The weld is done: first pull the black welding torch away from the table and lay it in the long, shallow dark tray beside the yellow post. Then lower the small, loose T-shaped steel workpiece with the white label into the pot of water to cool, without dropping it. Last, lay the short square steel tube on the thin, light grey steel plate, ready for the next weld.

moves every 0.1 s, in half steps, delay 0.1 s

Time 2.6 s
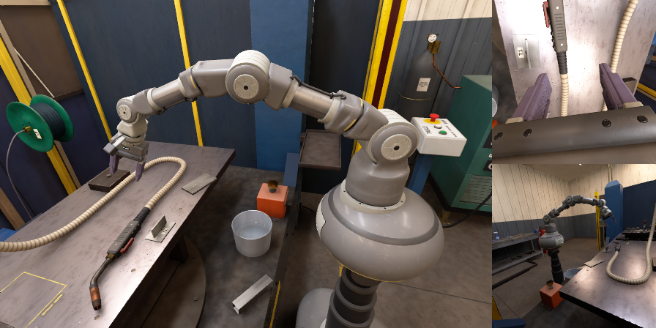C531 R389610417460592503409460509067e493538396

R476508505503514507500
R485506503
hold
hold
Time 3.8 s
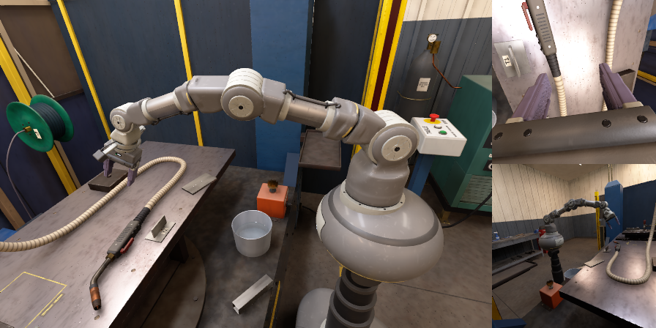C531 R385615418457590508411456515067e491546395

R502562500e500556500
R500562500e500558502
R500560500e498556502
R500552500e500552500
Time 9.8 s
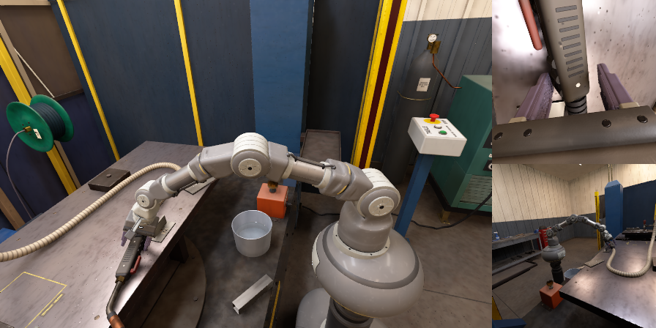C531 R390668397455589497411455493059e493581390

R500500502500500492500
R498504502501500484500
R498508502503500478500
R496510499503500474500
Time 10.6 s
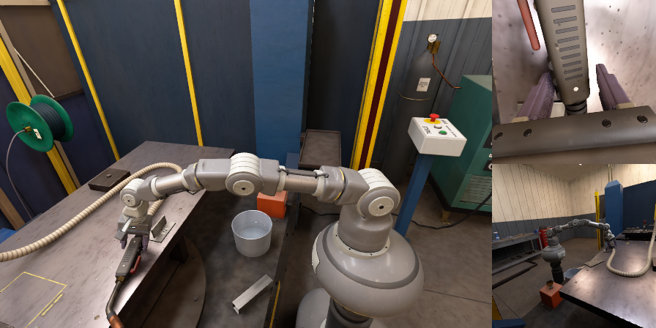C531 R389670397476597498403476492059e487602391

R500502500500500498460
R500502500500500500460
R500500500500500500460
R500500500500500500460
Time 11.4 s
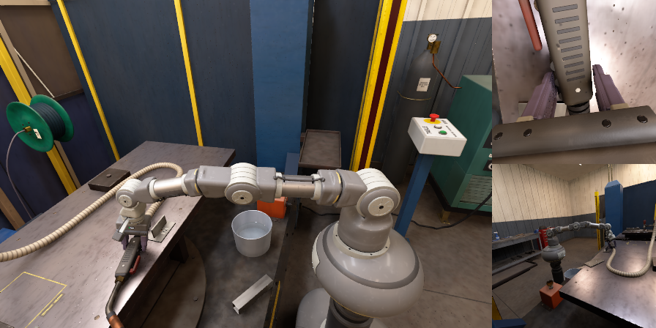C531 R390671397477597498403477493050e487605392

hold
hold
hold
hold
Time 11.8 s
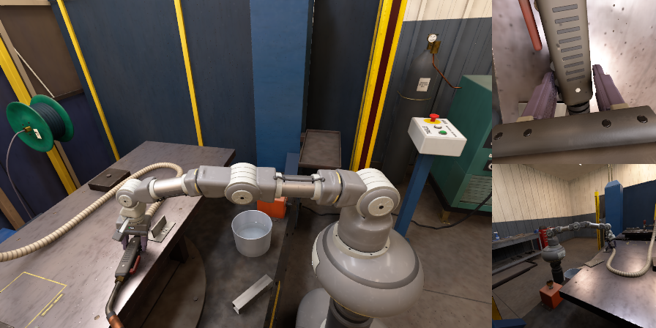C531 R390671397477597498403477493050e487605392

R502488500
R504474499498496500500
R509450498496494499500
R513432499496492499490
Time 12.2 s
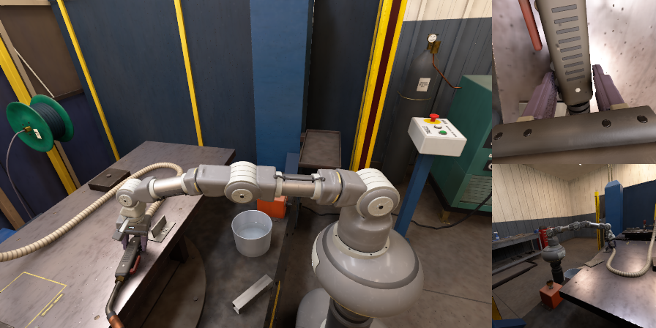C531 R390669397478598497403478493046e487602392

R513422499496492501490
R517420497496492499490
R515424497496494499490
R511444498496496499500
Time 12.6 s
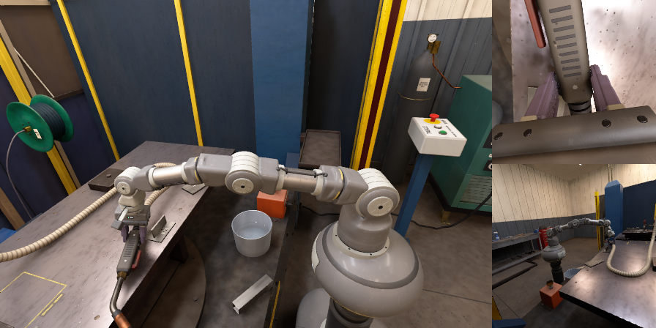C531 R393658396479598493403479490045e489594393

R504462501
R502480500
hold
hold
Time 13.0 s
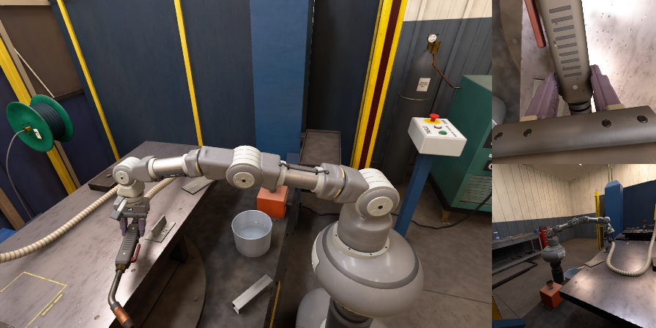C531 R393653397480598492403479490044e489593393

hold
hold
hold
hold
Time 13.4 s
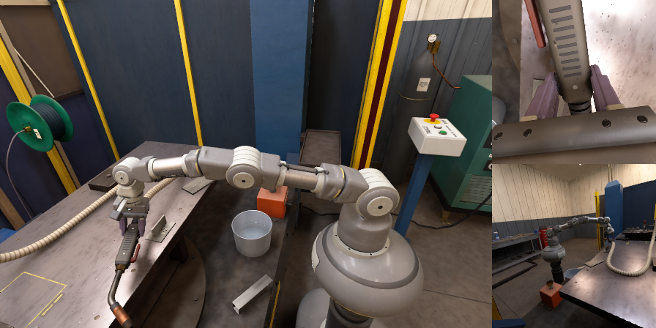C531 R393653396480598492403479490044e489593393

hold
R504486499
hold
hold
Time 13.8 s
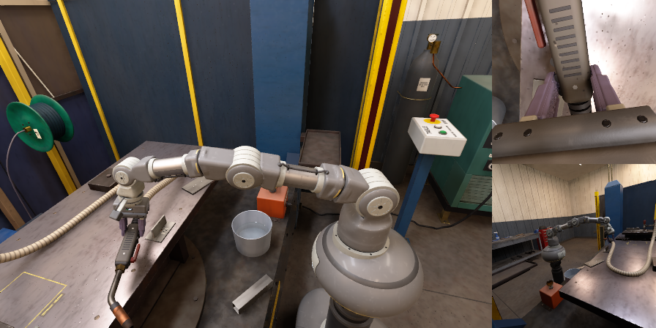C531 R393653396480598492403479490044e490592393

hold
hold
R512486509500494500500
R527480518501492496500
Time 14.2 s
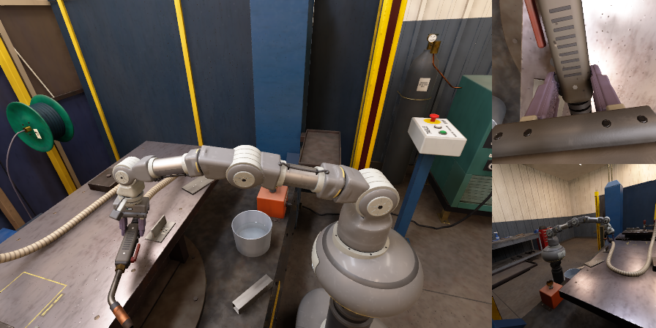C531 R393653396480598492403479490044e490591393

R549472537502486492500
R567464553502484488500
R584456569503480484500
R596448579504478482500
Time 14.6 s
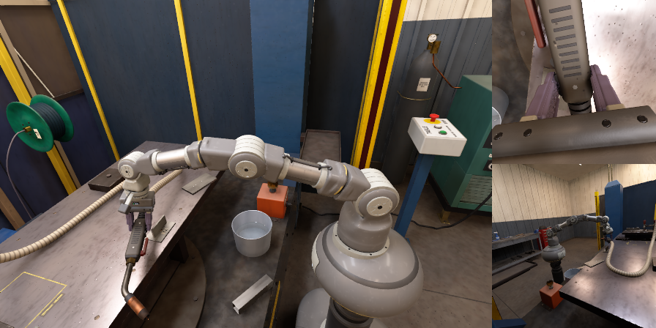C531 R401650403486599491403484482044e494580396

R605442585504476480500
R606438590504476480500
R604436589504476480500
R601436591504478480500
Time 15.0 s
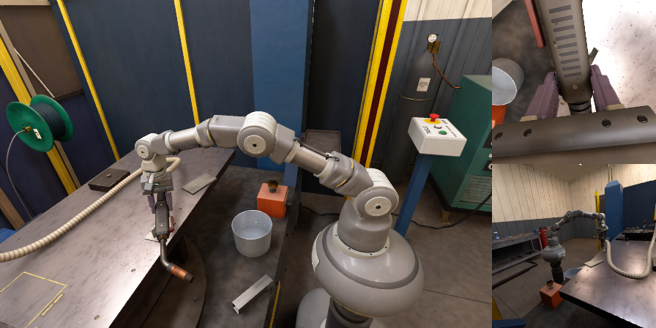C531 R419642417499600492406496467044e502567402

R600434589504478480500
R600432589506478481500
R598428590506478483500
R596428590508480483500
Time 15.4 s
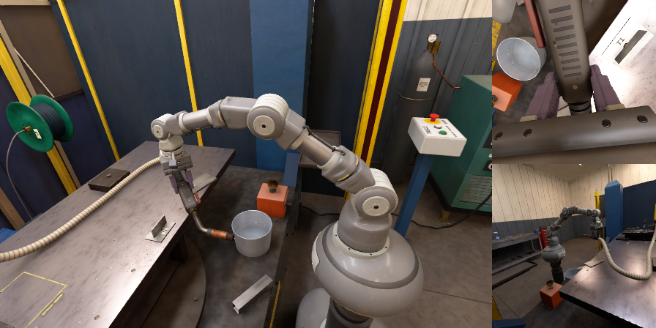C531 R436632432511599494412508453044e509558407

R596424590508482483500
R594424589508482483500
R594420589508482483500
R592418589508482483500
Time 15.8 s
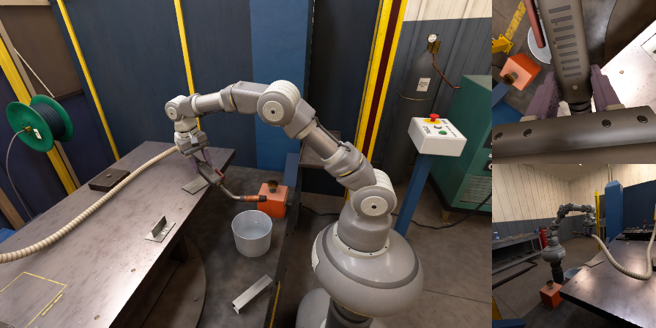C531 R453620447522598499421517442044e516552411

R590416588510482484500
R590416588510484484500
R588414588511484486500
R587412590511484486500
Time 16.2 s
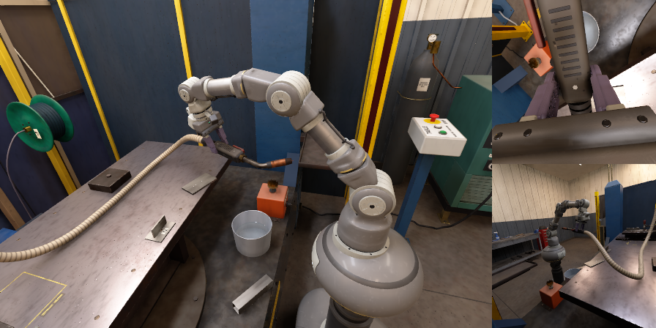C531 R469607462532595506432527432044e522548414

R584410587511484486500
R584410587511484486500
R584408587511486486500
R584408585513484488500
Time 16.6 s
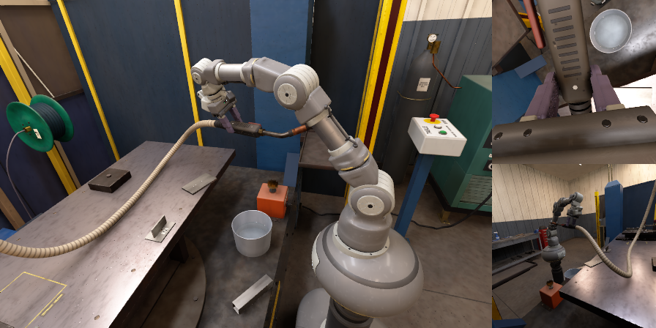C531 R485592479540590515445537425044e528545418

R587406584513486488500
R585408581515484489500
R587408582515484489500
R587410580514484491500
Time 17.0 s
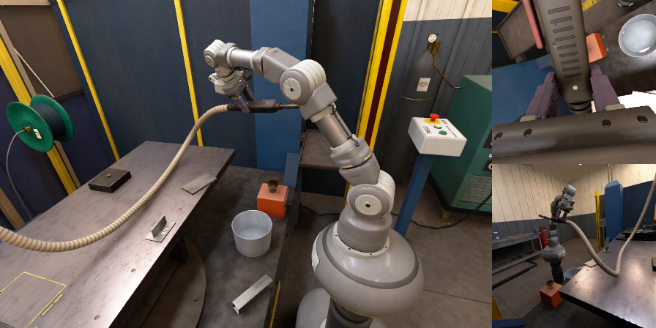C531 R500577494545586524458544421044e533543421

R590408578514484493500
R593410575514484493500
R595410571516482493500
R596412567515482495500
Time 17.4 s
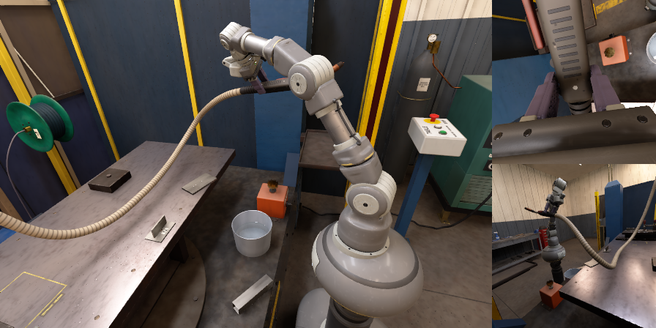C531 R514565505547582533470550419044e539541424

R601412564513480495500
R604414561513480497500
R605416555513480497500
R608416549513478499500
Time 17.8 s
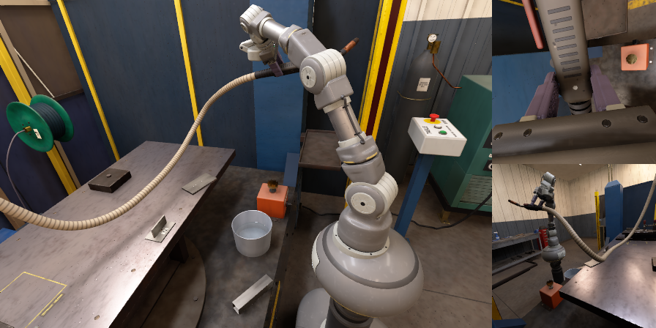C531 R531551517544578544484555418044e548538425

R612420540511478498500
R615424535508476500500
R620430523508474500500
R623436516506472501500
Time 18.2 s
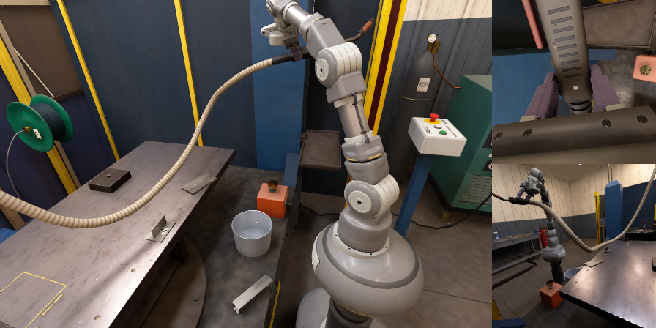C531 R553538525536576554501557418044e558534423

R628448504502468498500
R626464494498466498500
R610492480493462494500
R591520464489462494500
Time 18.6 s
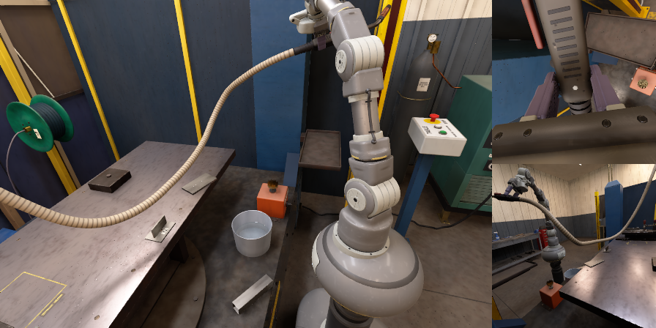C531 R573533526526577559518556419044e570530417

R560556447486462489500
R534584436482464488500
R512606433481468486500
R498618440478472487500
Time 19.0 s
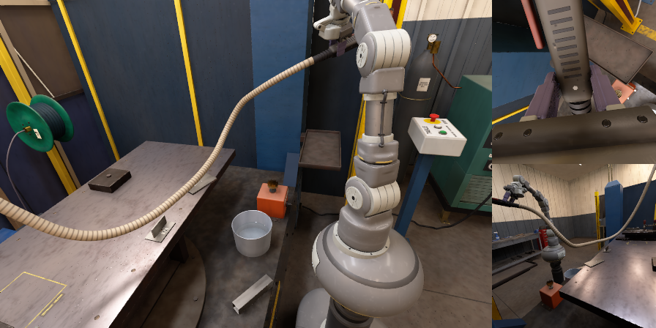C531 R584544517519581556541546421044e576526403

R493626458478474487500
R491630476477478491500
R491628494479482494500
R490628510478488495500
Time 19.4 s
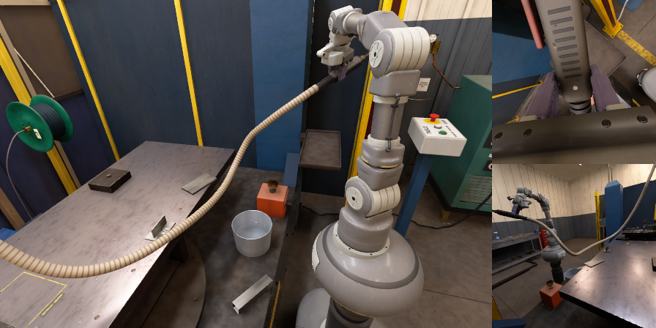C531 R582571511518587546556530423044e577526399

R489624524478492497500
R487622534480496500500
R487620542479498502500
R488618547479496502500
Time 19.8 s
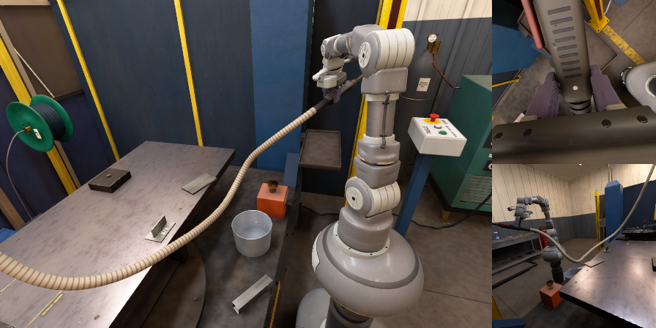C531 R581592516518591536558520421044e572528412

R488616547477494503500
R491618545474492505500
R491620541472490508500
R495620536467488509500
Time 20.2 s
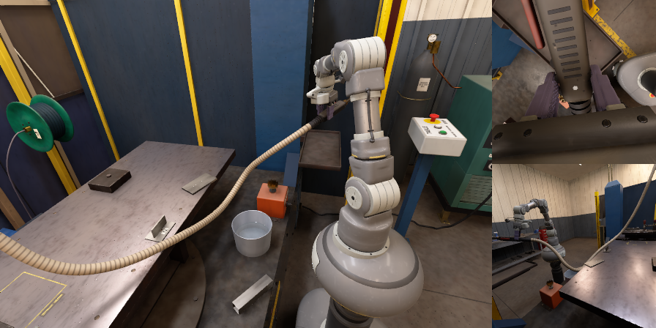C531 R579614524516596522559508420044e568536432

R496618530465484511500
R499612526465482511500
R500596518467482511500
R501574513472484508500
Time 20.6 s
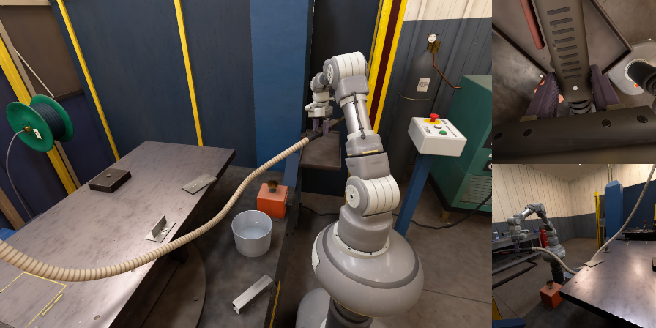C531 R578636530510599502565495424044e569549451

R503546507480488508500
R500524502487490505500
R502512500491492506500
R500506498493492505500
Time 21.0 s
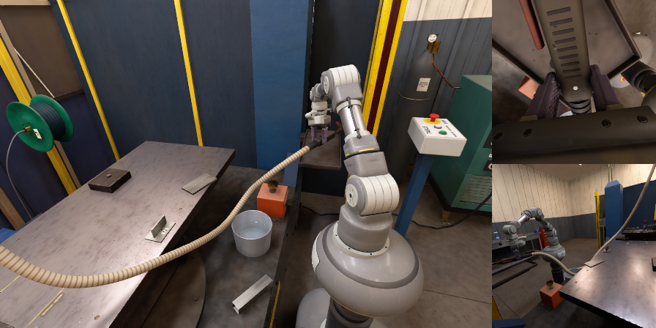C531 R579647531507599490569488429044e570556459

R500502500
R500496498497494504500
hold
hold
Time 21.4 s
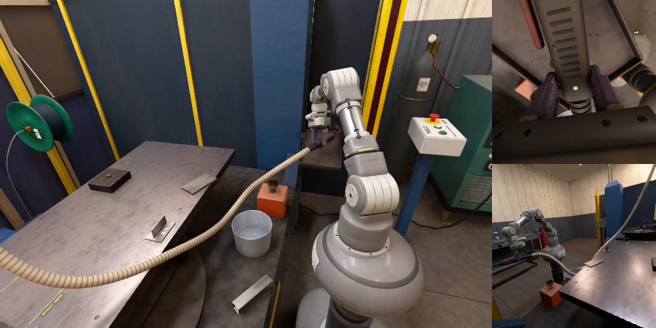C531 R579648531507599489570487429044e570558460

R498490498
hold
hold
hold
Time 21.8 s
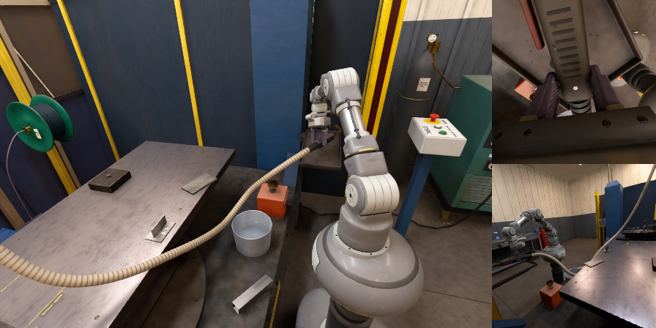C531 R579648531507599489570487429044e570558460

R498502500501496506500
R496514499502496509500
R494534499504496511500
R494544499503496513500
